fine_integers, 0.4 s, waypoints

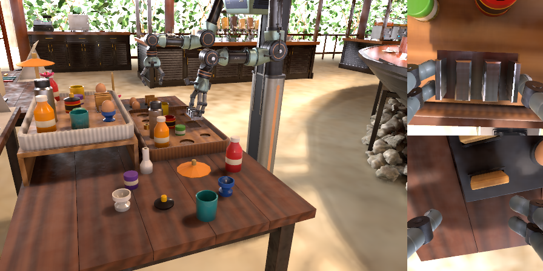R 497 -244 893, -1 0 -100, 99 -15 -1, 68, tips 0 -43 145, 12 42 146, -12 42 146. L 428 257 869, 26 0 -97, -1 -100 0, 77, tips 0 49 146, 12 -44 147, -12 -44 147. Base. Camera 881 1457 1259, -36 -86 -37, -93 37 3
49709,-24401,89283,-23830,-20414,96,6810,0,-4307,14542,1151,4209,14630,-1151,4217,14622,42818,25714,86855,-31139,116,-4099,7653,0,4923,14585,1152,-4449,14657,-1151,-4431,14669,0,0,0

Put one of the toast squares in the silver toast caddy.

51820,-24075,85202,-23957,-20343,9,6812,0,-4281,14540,1151,4227,14632,-1152,4183,14620,42552,23285,83731,-31074,142,-4092,6179,0,4042,14582,1152,-3739,14686,-1152,-3680,14648,-3,-5,-1
